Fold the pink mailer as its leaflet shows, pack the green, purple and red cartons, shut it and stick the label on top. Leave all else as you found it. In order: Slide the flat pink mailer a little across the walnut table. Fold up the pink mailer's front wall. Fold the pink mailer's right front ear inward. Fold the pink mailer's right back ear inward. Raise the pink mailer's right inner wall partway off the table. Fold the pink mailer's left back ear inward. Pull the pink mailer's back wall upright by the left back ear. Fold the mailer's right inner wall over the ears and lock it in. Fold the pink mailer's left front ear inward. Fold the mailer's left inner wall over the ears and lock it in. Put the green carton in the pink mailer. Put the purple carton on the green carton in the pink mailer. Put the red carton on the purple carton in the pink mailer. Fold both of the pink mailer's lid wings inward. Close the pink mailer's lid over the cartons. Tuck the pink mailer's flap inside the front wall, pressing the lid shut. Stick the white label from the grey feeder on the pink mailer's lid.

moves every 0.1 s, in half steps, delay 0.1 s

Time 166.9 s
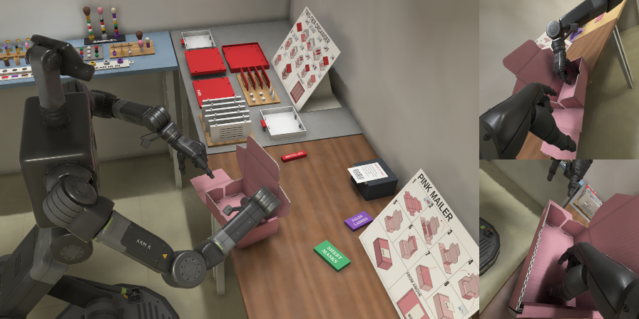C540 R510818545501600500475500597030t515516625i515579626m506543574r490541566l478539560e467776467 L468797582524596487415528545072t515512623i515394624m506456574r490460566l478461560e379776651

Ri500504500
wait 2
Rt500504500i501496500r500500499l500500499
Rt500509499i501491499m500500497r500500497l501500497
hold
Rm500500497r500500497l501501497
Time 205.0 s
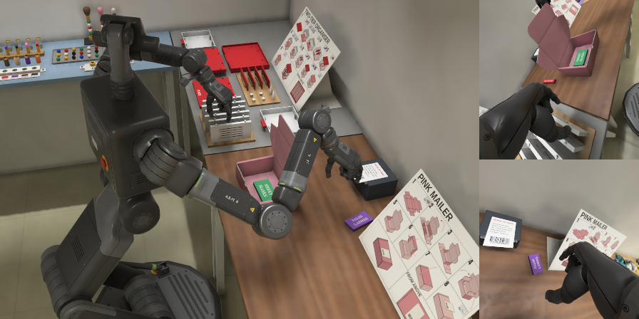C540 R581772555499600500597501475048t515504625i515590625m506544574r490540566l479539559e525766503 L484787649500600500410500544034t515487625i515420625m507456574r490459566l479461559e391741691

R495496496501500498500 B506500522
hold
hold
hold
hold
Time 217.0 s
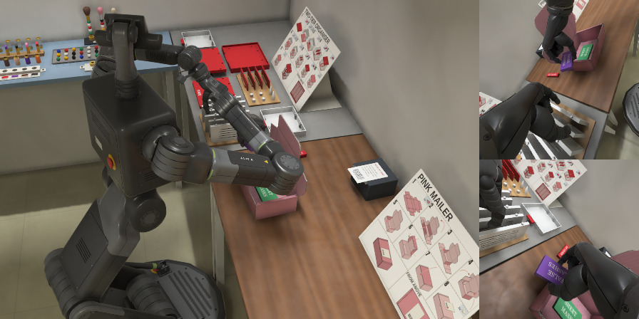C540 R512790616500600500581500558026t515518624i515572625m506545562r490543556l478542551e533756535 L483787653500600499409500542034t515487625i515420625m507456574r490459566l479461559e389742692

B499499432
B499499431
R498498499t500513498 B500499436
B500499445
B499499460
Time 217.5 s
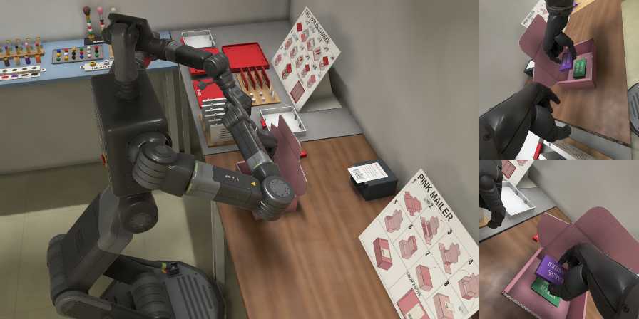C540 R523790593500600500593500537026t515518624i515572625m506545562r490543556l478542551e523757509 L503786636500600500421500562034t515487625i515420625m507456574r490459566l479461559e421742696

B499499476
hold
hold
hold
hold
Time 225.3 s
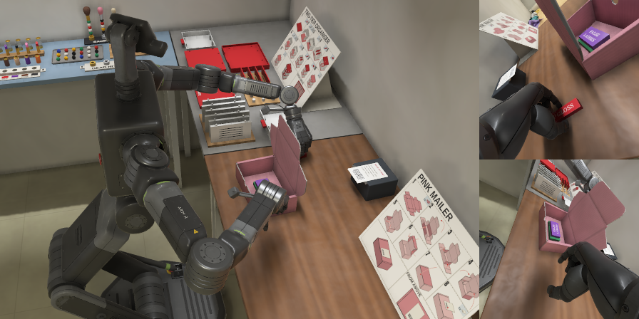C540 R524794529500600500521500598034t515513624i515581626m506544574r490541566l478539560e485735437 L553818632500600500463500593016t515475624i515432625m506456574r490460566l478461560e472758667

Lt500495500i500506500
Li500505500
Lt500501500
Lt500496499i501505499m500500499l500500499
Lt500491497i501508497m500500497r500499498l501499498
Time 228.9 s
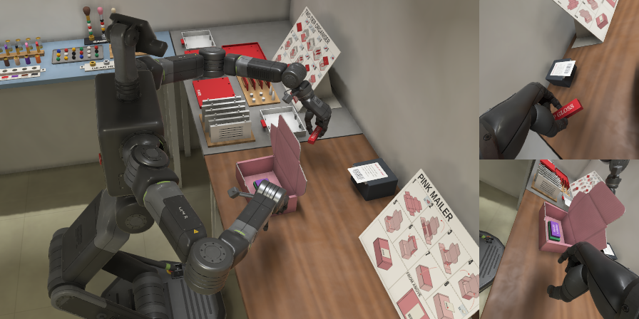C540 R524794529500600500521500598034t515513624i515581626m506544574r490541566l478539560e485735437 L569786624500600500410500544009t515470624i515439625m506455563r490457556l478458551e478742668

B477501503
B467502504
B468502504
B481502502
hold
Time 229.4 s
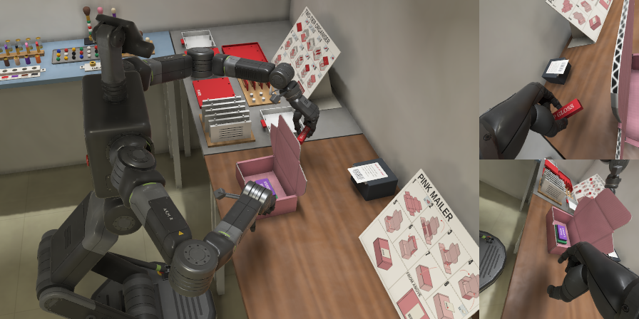C540 R512794528500600500521500598034t515513624i515581626m506544574r490541566l478539560e474734436 L557785623500600500410500543009t515470624i515439625m506455563r490457556l478458551e465742668

hold
hold
hold
hold
hold
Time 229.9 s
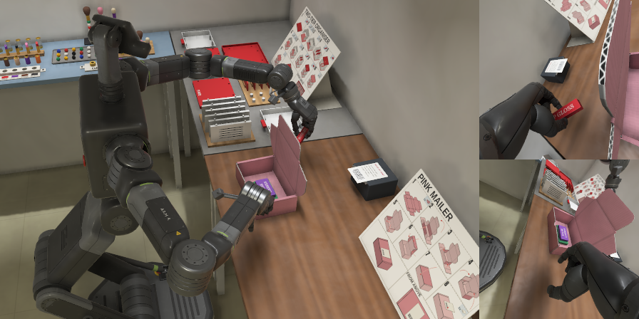C540 R513795528499600500520500598034t515513624i515581626m506544574r490541566l478539560e474735436 L558787624499600500410499543009t515470624i515439625m506455563r490457556l478458551e464742667

hold
hold
L502502501
hold
L493486501
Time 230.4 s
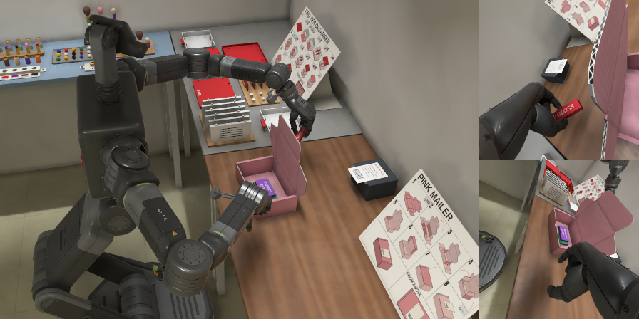C540 R512794528500600500520500598034t515513624i515581626m506544574r490541566l478539560e473735436 L556786624500600500410500543009t515470624i515439625m506455563r490457556l478458551e464742667

L483448504
L474416505
L471400503
L470402505
L470402505500496500500
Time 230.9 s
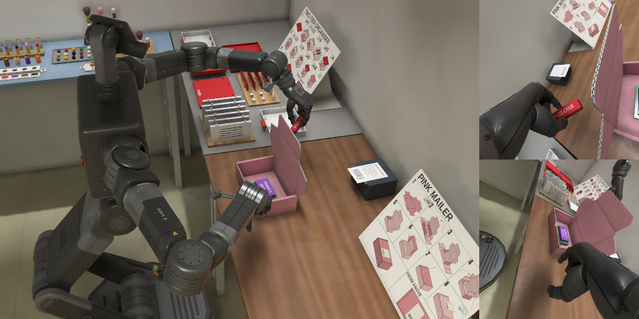C540 R511794528500600500520500598034t515513624i515581626m506544574r490541566l478539560e473735436 L552772624500600500410500543009t515470624i515439625m506455563r490457556l478458551e462737670

L471404503500492500500e493450512
L464412498499486502500e488450514
L454428490499480502500
L440462473500478500500
L428488458500478500500
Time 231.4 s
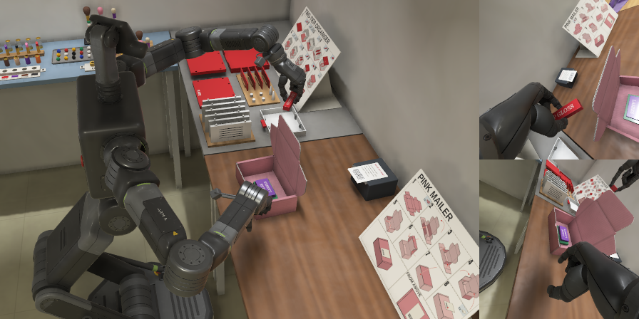C540 R511794528500600500520500598034t515513624i515581626m506544574r490541566l478539560e473735436 L544750624500600500406500534009t515470624i515439625m506455563r490457556l478458551e459726674

L421506451500478500500
L424512448500478500500
L435526448499478502500
L449542449499478502500
L472558452499480502500
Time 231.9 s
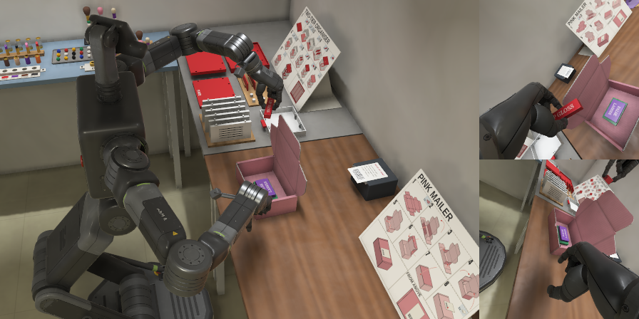C540 R511794528500600500520500598034t515513624i515581626m506544574r490541566l478539560e473735436 L525751611501600500401501514009t515470624i515439625m506455563r490457556l478458551e456725677

L490570455499480502500
L500582457499478502500e533532466
L505586457500478500500t502488497e535536460
L506588457500478500500e535540456
L506590457500478500500
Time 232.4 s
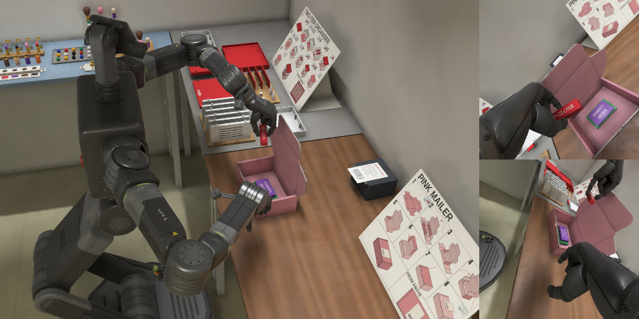C540 R511794528500600500520500598034t515513624i515581626m506544574r490541566l478539560e473735436 L522770599500600500400500495009t515470624i515439625m506455563r490457556l478458551e464733669

L506586457499478497500
L506586457499478497500
L506586457500478500500
L506576464500482500500
L502544479500490500500
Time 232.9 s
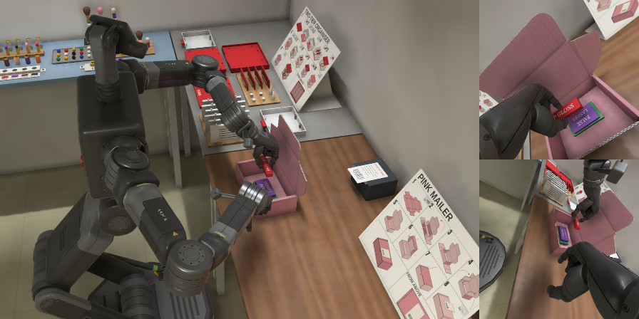C540 R511794528500600500520500598034t515513624i515581626m506544574r490541566l478539560e473735436 L525794587500600500403500475009t516471624i515439625m506455563r490457556l478458551e471746656

hold
hold
hold
hold
L497516501e498502499
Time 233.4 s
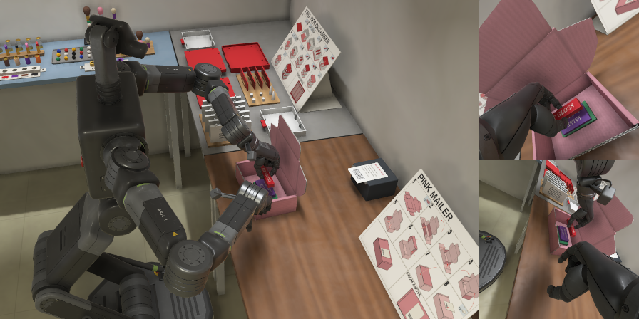C540 R511794528500600500520500598034t515513624i515581626m506544574r490541566l478539560e474735436 L525800585500600500404500471009t516471624i515439625m506455563r490457556l478458551e472750652

L499534502e496510499
L499540504e494516498
L499534504
L499524504
L497520501t501491498i501508498
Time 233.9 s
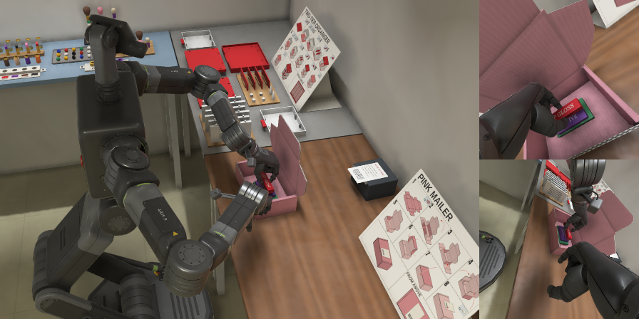C540 R511794528500600500520500598034t515513624i515581626m506544574r490541566l478539560e474735436 L525807585499600500404499471009t516471624i515439625m506455563r490457556l478458551e471753651

L497510501t500497499i500503499
Lt500501500i500499500
Li500499500
Lt500502500i500498500
Lt500502500i500498500
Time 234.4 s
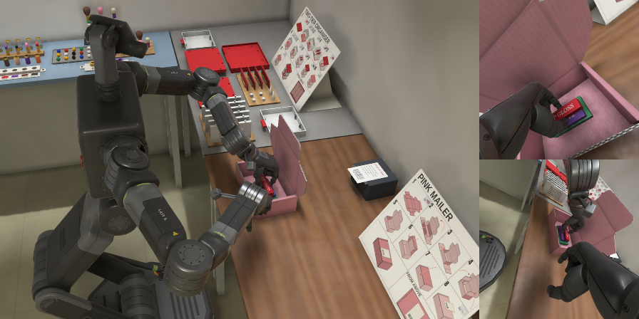C540 R511794528500600500520500598034t515513624i515581626m506544574r490541566l478539560e474735436 L525810585500600500404500471011t516472624i515437626m506455563r490457556l478458551e471754651

Lt500506500i500493500m500500502r500501501l500501501
Lt500504500m500499504r500501502l500500503
Lt500502500m500500505r500502506l501502505
Lm500500506r500501504l500501503
Lm500501504r500503504l501502505
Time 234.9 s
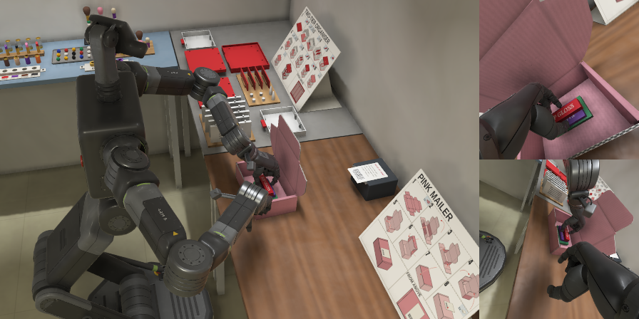C540 R511794528500600500520500598034t515513624i515581626m506544574r490541566l478539560e474735436 L525810585500600500404500471020t515477624i515430626m506455567r490458558l478459554e471754651

Lr500502503
Lm500500502r500501503l501501503
Lm500500502r500500502l500500502
Lm500500502r500500502
R499496502 L497494501m500500502r500500502
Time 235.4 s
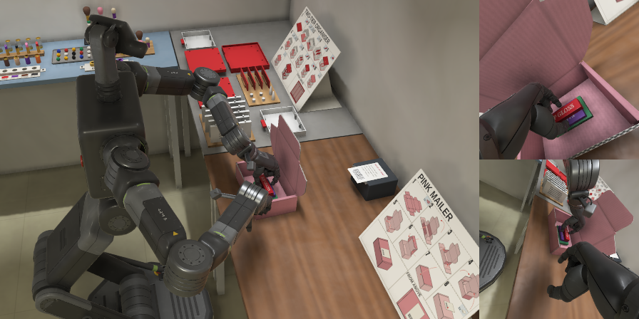C540 R511794528500600500520500598034t515513624i515581626m506544574r490541566l478539560e474735436 L525810585500600500404500471019t516476624i515429626m506456572r490461564l478461559e471754651

R508490507504494501500 L497474503499504497500r500499501
R517482516508486501500 L497454507499508497500t500501500m500500501r500499501
R523478518508482501500 L494452515495518496500m500501501
R523478518508484501500 L491460522494528493500i500499500
R522478520508484501500 L489466528493534491500e466474562
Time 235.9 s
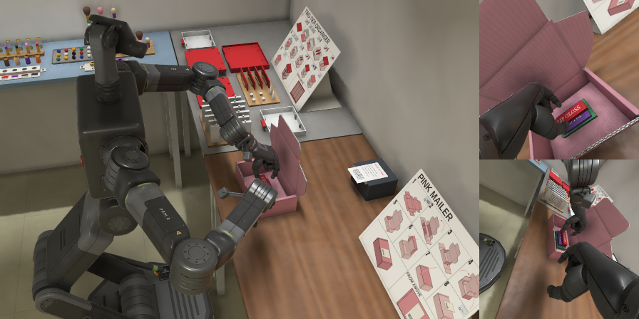C540 R515791531498600505511495599034t515513624i515581626m506544574r490541566l478539560e476735438 L525802587502600498402501480019t515477624i515429626m507456574r490460566l478461560e470751655

R522478520508482501500 L489464528493536491500t500502500i500498500e465468561
R521480517507482503500 L487466527492536493500
R522480515509484504500 L487466527492536493500
R522480515510484502500 L487466527492536493500
R523480518508484501500 L489466528493536491500t500501500i500499500
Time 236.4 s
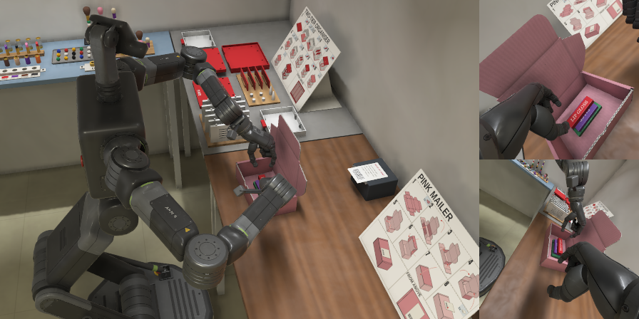C540 R522786535495599513496487599034t515513624i515581626m506544574r490541566l478539560e482737443 L522794593508599490401509512022t515479624i515427626m507457574r490460566l478461560e460745671

R523478518508484501500 L489466528493536491500
R523478518508484501500 L489466528492536493500t500502500i500498500
R524478516508484501500 L489466528492536493500
R522480515507484503500 L487466527493536491500t500502500
R522480515509482504500 L489466528493536491500
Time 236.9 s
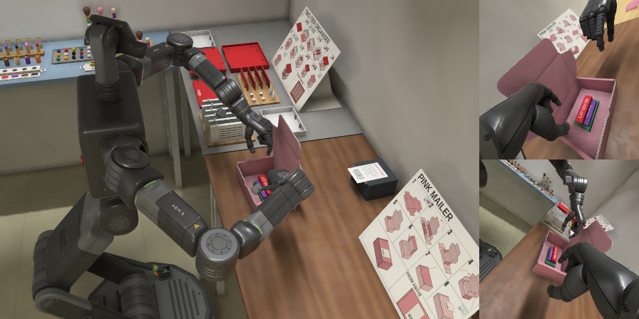C540 R528781540491598519482479596034t515513624i515581626m506544574r490541566l478539560e489740449 L520785600511598481411518542025t515481624i515425626m507457574r490460566l478461560e447738682

R524478516508482501500 L489468528492534493500i500499500
R524478516508484501500 L493466527492536493500t500501500e471472518
R524478516508484501500 L494464526493536491500t500501500i500499500e478482513
R524480516508484501500 L499464523495536491500
R524480516508484501500 L501466524495536491500t500502500i500499500
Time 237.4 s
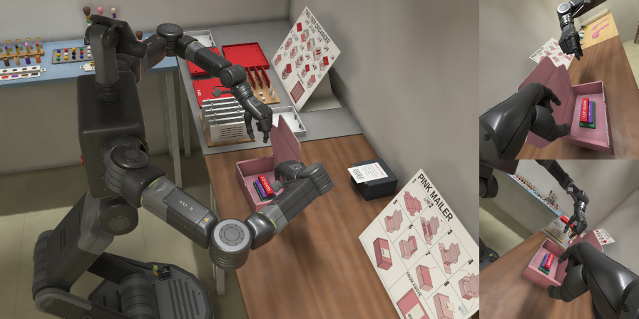C540 R535776544486596525468471590034t515513624i515581626m506544574r490541566l478539560e496741458 L518777607511595472430528566027t515482624i515424626m507457574r490460566l478461560e439731688

R524480516509484504500 L504466523493538491500
R524480516509484504500e527496545 L506464522492538493500t500502500i500498500
R524480516508484501500e527490545 L507464520492538493500
R523480513508482501500 L509466521493536491500t500501500
R523480513508482501500 L511472522493536491500t500501500
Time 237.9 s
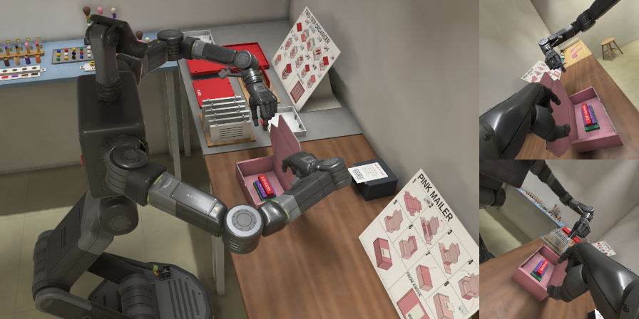C540 R541771549479593530456464582034t515513624i515581626m506544574r490541566l478539560e503741470 L520768613507593463457537583029t515484624i515423626m507457574r490460566l478461560e440736687

R524480516508484501500 L515476521493536491500t500501500i500499500
R525482519508484501500 L521488522493536491500t500501500
R525486519508484501500 L526496521495536491500t500502500i500498500e556502462
R525492519508484501500 L530504523495536491500
R524494520508484501500 L532506522495536491500
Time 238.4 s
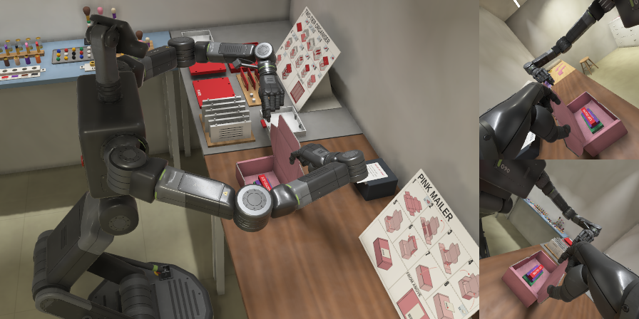C540 R548767554473590534444456571034t515513624i515581626m506544574r490541566l478539560e509739485 L526764618501590456489544589032t515485624i515421626m507457574r490460566l478461560e450739680

R521498522507484503500 L531510519494534493500
R516498519506486502500 L529508518494532493500
R507496509 L518504514496522494500
R499494502501498498500
R495496496
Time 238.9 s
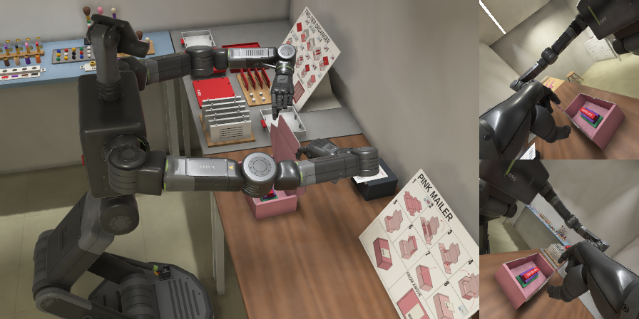C540 R553766558467588535438452562034t515513624i515581626m506544574r490541566l478539560e513733510 L533766623494587451515549586033t515486624i515420626m507457574r490460566l478461560e466739665

hold
L498498499
hold
hold
hold
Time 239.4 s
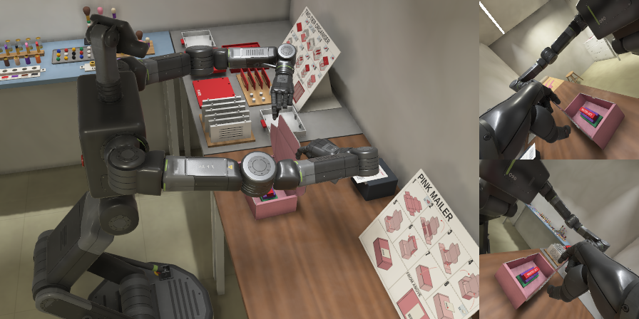C540 R553766558468588536438452562034t515513624i515581626m506544574r490541566l478539560e513733510 L533766623495587452515549586033t515486624i515420626m507457574r490460566l478461560e467738665

L497498497
hold
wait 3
Le504514491
Le505524487
Le506526485
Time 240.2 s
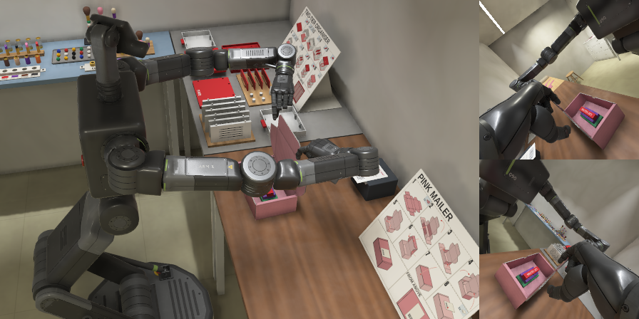C540 R553766558468588536438452562034t515513624i515581626m506544574r490541566l478539560e513733510 L533766623495587452515549586033t515486624i515420626m507457574r490460566l478461560e467740664

Le506522485
Le506518485
hold
hold
hold
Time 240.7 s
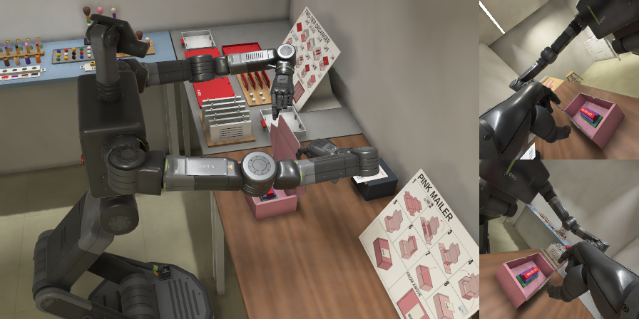C540 R553766558468588536438452562034t515513624i515581626m506544574r490541566l478539560e513733510 L533766623494587452515549586033t515486624i515420626m507457574r490460566l478461560e467745662

L496498499
R491498501 L494498500 B501499500
R484498502e503506465 L487498501 B504498500
R480498501 L482496501 B507496500
R478500500 L481498503 B509495500
R477500504 L479500504 B510494500
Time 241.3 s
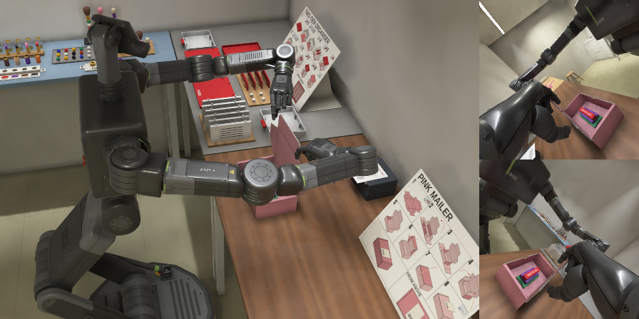C540 R552766558468588535438453562034t515513624i515581626m506544574r490541566l478539560e514734504 L532766623495587452515549586033t515486624i515420626m507457574r490460566l478461560e467746663

R477498504 L477498504 B510495500
R477496504 L476496506 B509495500
R481496503 L481498505 B507496500
R486498503 L486498503 B505497500
hold
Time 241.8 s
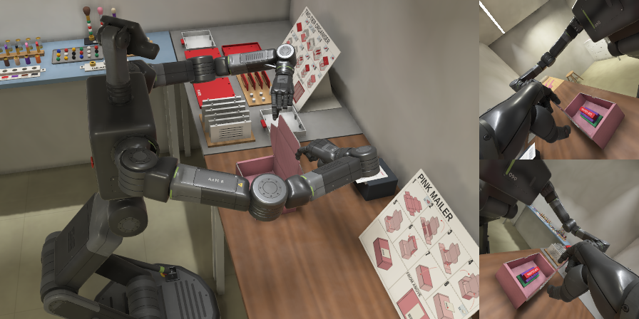C540 R553766558468588535438452562034t515513624i515581626m506544574r490541566l478539560e518737493 L533767623495587452515549586033t515486624i515420626m507457574r490460566l478461560e468749666

hold
hold
hold
Re499512508
Re497522512
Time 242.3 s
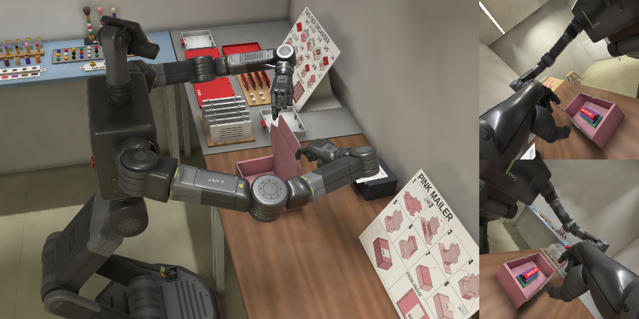C540 R552766558468588536438452562034t515513624i515581626m506544574r490541566l478539560e519737492 L533766623495587452515549586033t515486624i515420626m507457574r490460566l478461560e468749667

Re497528514
Re496526516
Re497526518
Re496522520
Re496522520
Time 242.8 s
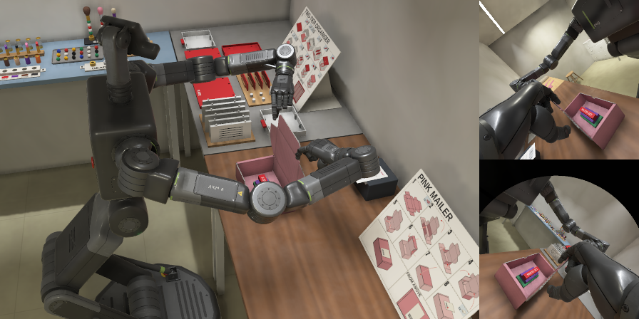C540 R552766558468588536438452562034t515513624i515581626m506544574r490541566l478539560e518744495 L533766623495587452515549586033t515486624i515420626m507457574r490460566l478461560e468749667

Re495522522
hold
hold
hold
R497504501 L498504495
R499512504502498501500 L497512492
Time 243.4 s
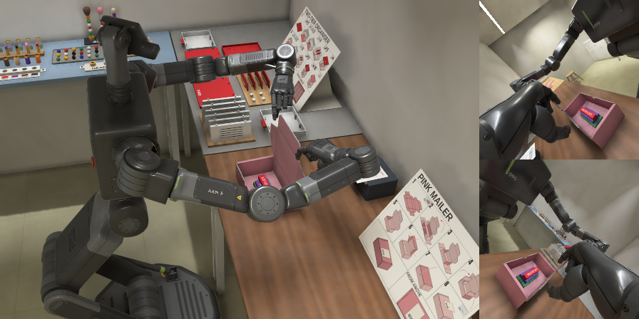C540 R552766558468588536438452562034t515513624i515581626m506544574r490541566l478539560e517748498 L533766623495587452515549586033t515486624i515420626m507457574r490460566l478461560e468749667

R499524508 L498524488
R496532509 L501532487
R494538509 L503536488
R494536509500502500500 L501536487500496500500
R493522506500514500500 L497524490500484500500
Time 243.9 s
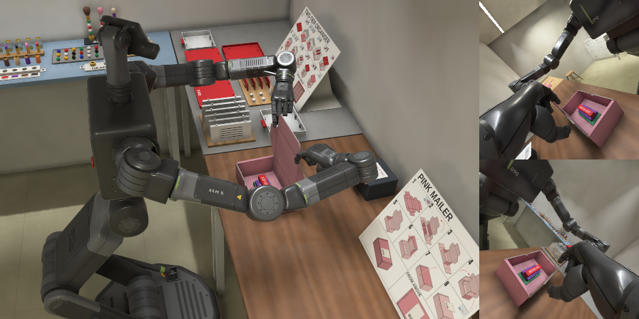C540 R552773560467587536438451561034t515513624i515581626m506544574r490541566l478539560e517750501 L533773621495587452515549586033t515486624i515420626m507457574r490460566l478461560e468752665

R491508501499530497500 L493508495501470498500
R489500496499538497500 L488498497500464500500
R487496495500538500500 L487496495500462500500e440514543
R487498495502538501500 L487496495500460500500e440508541
R487498495502540501500 L487498495500460500500e438508537
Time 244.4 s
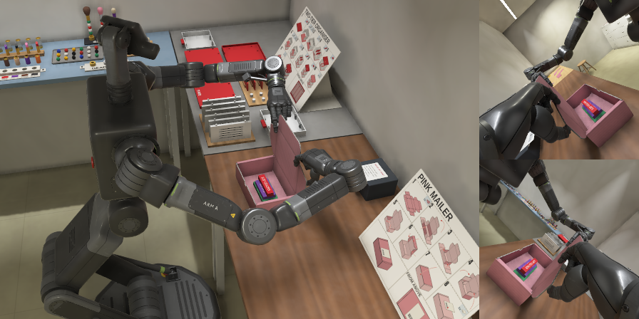C540 R551777561477588542454453575034t515513624i515581626m506544574r490541566l478539560e511761488 L532777619506588452493548587033t515487624i515420626m507457574r490460566l478461560e456758673

R484498496502540501500 L488498493498462499500t501500500e440506532
R484498498502538501500i499499500e459536451 L487498490498462499500i499499499
R485498500503538499500e458532455 L487500490499462497500t503500500
R485500500503538497500t503501500i499500499 L487500488500460496500
R484500502503540497500 L489500489500460496500i499498500
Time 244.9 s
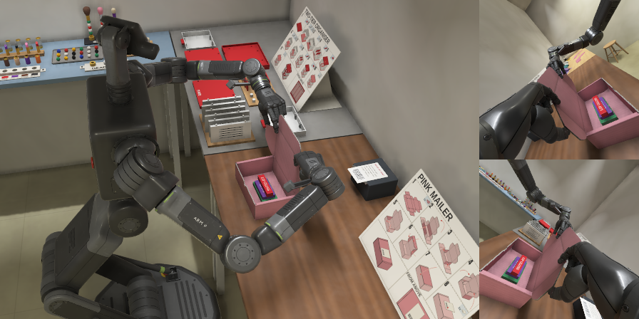C540 R548777561493588548482452586034t513512624i516580626m506544574r490541566l478539560e501770473 L530777618523587457464549580034t513487624i516421625m507457574r490460566l478461560e441758681

R483502504503540497500t504501500i499501499 L490500487498460495500t504499501
R483502506505538493500 L491500485501462492500t505499501
R484502509504538491500t505501500 L490502483502462490500i499497501
R484502509504536491500 L491500479504466491500
R484500509502532490500i499502501 L492500477504470491500t504499500i499497500e487534490
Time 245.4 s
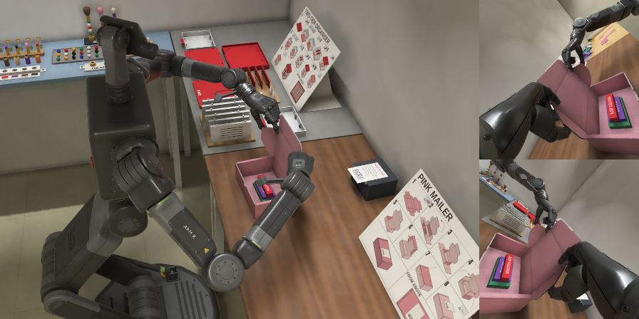C540 R545777562515586549510450586034t514513624i515579625m506544574r490541566l478539560e491774462 L528777615541586470442551564033t514487625i515421625m507457574r490460566l478461560e430754687

R485502511500532489500t504502500i499503501 L494500478506468490500e492568473
R483502517499532487500 L496502479509464489500e495586459
R481502520497532481500i499504500 L498500478514466486500i500501500
R482502523489528478500 L502500475522470487500i501501500
R484502524484526476500t503501501i500503500 L505500472528474490500
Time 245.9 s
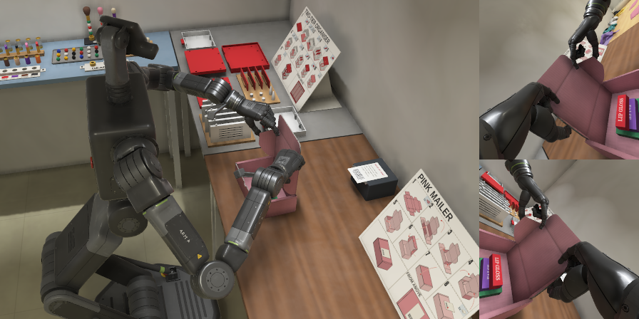C540 R541777565538583541528447580033t516514624i514580625m506544574r490541566l478539560e484779462 L527777610556582489431553550035t516487625i514419625m507457574r490460566l478461560e429768680

R487502527483524474500 L506500470530478489500
R488502525484520474500 L504502474527482487500
R489502522487514478500t502501500 L504500480519488490500t501498499
R496502511493504491500 L500500494507498499500t501497499
R501502496500492504500i501501500 L498500510493510506500
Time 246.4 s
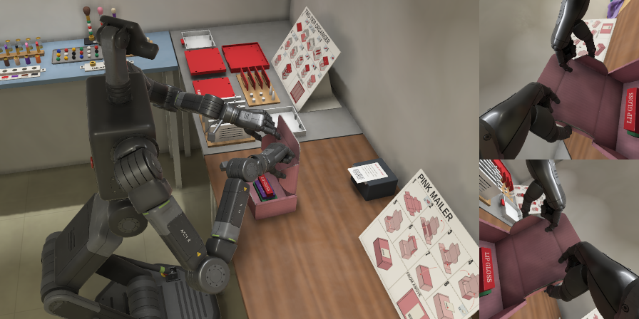C540 R539777570562575523531450581035t516513625i514581625m506544574r490541566l478539560e481790475 L528777604564575517429550549035t516488625i515419625m507457574r490460566l478461560e437781667

R509500484507482516500t501502500i501499500 L497500523480520511500
R511500478512478524500t500506499i501493499m500500499r500500499l501500498 L498498527475524514500t500497500
R514500476513476527500t500510499i501489499m500500497r500500497l501500497 L498498527473524513500
R516500476516474526500t499499500i499500500m500500501r500499500l501500500 L500498528473524513500
R517498479513474522500i499504501r500500501l500500501 L502500527478526513500t500499500
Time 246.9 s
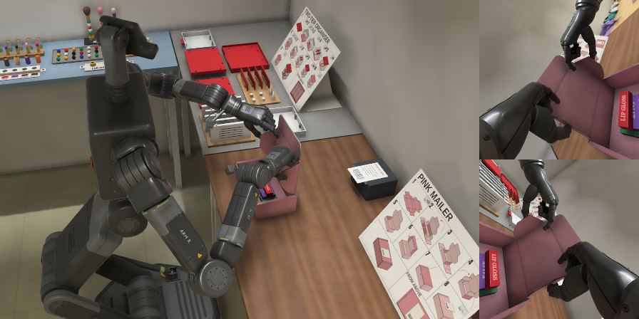C540 R540777567547581535526449582028t516517624i516576625m506544573r490541565l479539559e484782464 L527777608558581495432552553033t516486624i515419625m507457574r490460566l478461560e430770678

R516498481507474520500t499494500m500500502r500500502 L504498523485528511500t499500501
R515496484502474516500t499496500i500502500 L505496519491530511500
R513496488501472513500t500498500 L506496517494528510500
R511496489499472513500t501500500 L507496516494528510500t500501500e514482503
R510498491497468512500t501501500 L506498513496530509500e519514490
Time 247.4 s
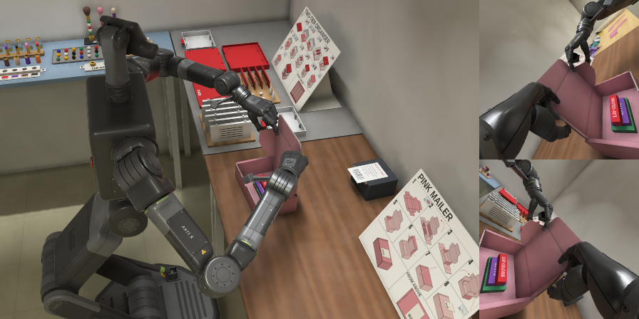C540 R544777563523584548515448584035t514512624i515580625m506544574r490540566l479539560e490770457 L528777613545585472441552562033t515486625i515419625m507457574r490460566l478461560e430753687

R512496492498464510500 L506496513496536509500
R513484490499470508500t500501500 L501480513497528507500
R510462487500482504500t500501500 L497456514499516504500
R505450483499494504500 L491446516499504504500
R502450479498500506500i500501500 L489456522497498507500
